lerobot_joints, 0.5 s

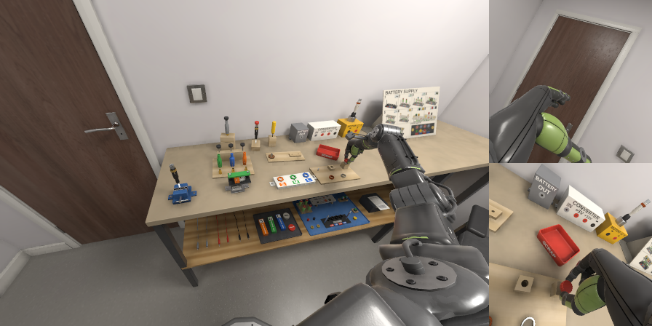R joints 39 65 -5 44 55 -62 -7, 456 -745 909, 1 0 -100, 84 -54 0, 9, tips 15 29 124, 16 61 126, 7 44 67, -10 41 58, -21 40 53. L joints 41 72 10 142 48 -69 112, 413 271 1335, 78 -61 -16, -62 -68 -40, 96, tips 15 12 123, 21 -106 124, 4 -106 125, -13 -107 122, -28 -104 102. Torso joints 409. Base. Head -25 39. Camera 99 -37 1389, 71 -32 -63, -42 -91 0
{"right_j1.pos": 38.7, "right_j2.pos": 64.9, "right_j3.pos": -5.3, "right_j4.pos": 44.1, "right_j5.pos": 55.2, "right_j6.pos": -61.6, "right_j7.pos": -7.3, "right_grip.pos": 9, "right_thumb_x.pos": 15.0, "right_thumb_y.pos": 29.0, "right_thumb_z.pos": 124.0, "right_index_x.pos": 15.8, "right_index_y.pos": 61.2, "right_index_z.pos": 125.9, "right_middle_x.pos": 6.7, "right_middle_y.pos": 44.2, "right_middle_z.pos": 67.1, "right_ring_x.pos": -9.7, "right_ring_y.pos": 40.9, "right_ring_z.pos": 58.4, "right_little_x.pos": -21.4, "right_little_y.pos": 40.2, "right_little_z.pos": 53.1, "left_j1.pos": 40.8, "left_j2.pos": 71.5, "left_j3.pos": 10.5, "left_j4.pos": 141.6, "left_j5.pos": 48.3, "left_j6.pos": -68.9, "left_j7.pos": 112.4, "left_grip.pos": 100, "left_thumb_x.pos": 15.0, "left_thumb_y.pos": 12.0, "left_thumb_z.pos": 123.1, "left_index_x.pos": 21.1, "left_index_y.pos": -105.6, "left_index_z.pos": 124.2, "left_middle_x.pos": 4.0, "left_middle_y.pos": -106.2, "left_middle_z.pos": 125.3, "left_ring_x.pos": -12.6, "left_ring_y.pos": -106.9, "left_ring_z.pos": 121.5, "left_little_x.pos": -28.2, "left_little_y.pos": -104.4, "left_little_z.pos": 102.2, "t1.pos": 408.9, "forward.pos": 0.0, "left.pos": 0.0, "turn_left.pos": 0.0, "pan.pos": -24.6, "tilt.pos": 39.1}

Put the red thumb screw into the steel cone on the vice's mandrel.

{"right_j1.pos": 37.5, "right_j2.pos": 67.9, "right_j3.pos": -4.2, "right_j4.pos": 54.4, "right_j5.pos": 56.0, "right_j6.pos": -68.8, "right_j7.pos": -2.6, "right_grip.pos": 0, "right_thumb_x.pos": 17.0, "right_thumb_y.pos": 47.0, "right_thumb_z.pos": 119.1, "right_index_x.pos": 18.8, "right_index_y.pos": 44.2, "right_index_z.pos": 118.9, "right_middle_x.pos": 6.7, "right_middle_y.pos": 44.7, "right_middle_z.pos": 63.1, "right_ring_x.pos": -10.7, "right_ring_y.pos": 42.6, "right_ring_z.pos": 56.0, "right_little_x.pos": -21.4, "right_little_y.pos": 41.5, "right_little_z.pos": 51.4, "left_j1.pos": 40.7, "left_j2.pos": 71.5, "left_j3.pos": 10.5, "left_j4.pos": 141.6, "left_j5.pos": 48.3, "left_j6.pos": -68.9, "left_j7.pos": 112.4, "left_grip.pos": 100, "left_thumb_x.pos": 15.0, "left_thumb_y.pos": 11.9, "left_thumb_z.pos": 123.1, "left_index_x.pos": 21.1, "left_index_y.pos": -105.6, "left_index_z.pos": 124.2, "left_middle_x.pos": 4.0, "left_middle_y.pos": -106.2, "left_middle_z.pos": 125.3, "left_ring_x.pos": -12.6, "left_ring_y.pos": -106.9, "left_ring_z.pos": 121.5, "left_little_x.pos": -28.2, "left_little_y.pos": -104.4, "left_little_z.pos": 102.2, "t1.pos": 408.9, "forward.pos": 0.0, "left.pos": 0.0, "turn_left.pos": 0.0, "pan.pos": -24.6, "tilt.pos": 39.1}
